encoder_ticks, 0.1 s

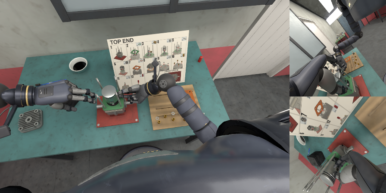R joints 0 13 -19 109 54 -70 114, 430 7 171, 14 99 -2, 17 -4 -98, 7, tips 15 36 124, 23 57 125, 7 58 125, -10 43 56, -22 42 51. L joints 29 69 -45 123 121 -50 -66, 360 142 284, 0 -42 -91, 0 91 -42, 74, tips 15 -2 125, 24 -91 125, 6 -91 125, -10 -40 66, -21 -39 60. Torso joints 770. Base. Head -16 63. Camera 111 -17 732, 43 -12 -89, -27 -96 0
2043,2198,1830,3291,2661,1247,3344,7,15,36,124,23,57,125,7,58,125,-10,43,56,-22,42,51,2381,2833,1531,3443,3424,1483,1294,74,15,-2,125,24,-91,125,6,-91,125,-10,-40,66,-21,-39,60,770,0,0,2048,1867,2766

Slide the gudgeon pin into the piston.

2043,2198,1830,3291,2661,1247,3344,0,15,41,123,22,54,124,7,56,124,-10,43,56,-21,41,51,2381,2833,1531,3443,3424,1483,1294,75,15,-1,125,23,-91,125,6,-92,125,-10,-40,65,-21,-39,60,770,0,0,2048,1867,2766
